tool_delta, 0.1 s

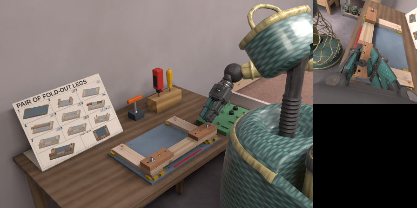R 182 734 1286, -57 62 -53, -68 0 74, 22. Camera 862, -2 46 89, 100 5 0

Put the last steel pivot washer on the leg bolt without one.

R499500508500502500492
